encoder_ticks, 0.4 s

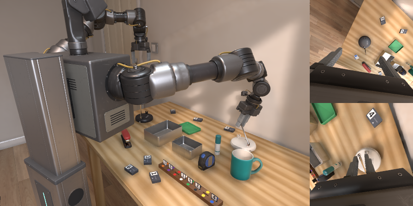R joints 100 40 -128 52 -68 44 47, 595 -463 103, -6 31 -95, 84 -50 -22, 20. L joints 131 5 -132 64 -77 52 140, 609 173 368, 0 0 -100, 0 -100 0, 110. Torso joints 693. Base. Camera -417 -678 566, 76 56 -34, 58 -81 -3
3187,2505,589,2638,1276,2546,2582,20,3536,2100,547,2776,1167,2642,3636,110,693,0,0,2048

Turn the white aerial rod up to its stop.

3188,2504,589,2638,1275,2546,2582,13,3536,2101,547,2776,1167,2642,3635,110,693,0,0,2048
